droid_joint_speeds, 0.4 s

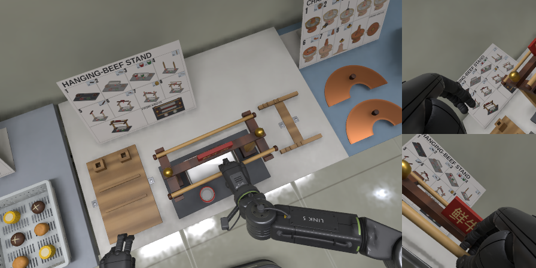R joints 85 6 -105 72 34 -56 85, 654 68 265, 27 4 -96, 95 13 28, 7, tips 12 32 105, 17 51 106, 3 52 106, -8 34 56, -18 33 50. L joints 108 86 -112 123 47 -41 52, 522 341 371, 34 -3 -94, -94 8 -34, 40, tips 12 -13 104, 20 -65 105, 5 -66 105, -8 -33 56, -18 -33 50. Torso joints 841. Base. Camera 560 164 1047, 28 -7 -96, -25 -97 0

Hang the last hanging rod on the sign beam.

[-0.04, -0.03, -0.01, -0.05, -0.03, 0.00, 0.03, 1.00, 0.000, 0.000, 0.000, 0.000, 0.000, 0.000, 0.000, 0.000, 0.000, 0.000, 0.000, 0.000, 0.000, 0.000, 0.000, 0.00, 0.00, 0.00, 0.00, 0.00, 0.00, 0.00, 0.50, 0.000, 0.000, 0.000, 0.000, 0.000, 0.000, 0.000, 0.000, 0.000, 0.000, 0.000, 0.000, 0.000, 0.000, 0.000, 0.000, 0.000, 0.000, 0.000]
